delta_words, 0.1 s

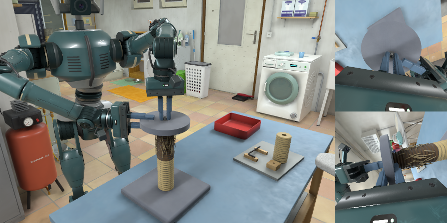R -58 313 723, 99 2 -13, -2 100 0, 18. L -12 293 718, -1 100 1, -99 -1 -13, 11. Base. Camera 587, 0 36 93, 100 1 0

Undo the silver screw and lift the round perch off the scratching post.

R right 0 tipaway 0 close 18 L right 1 near 2 ccw 30 close 11 B500500500
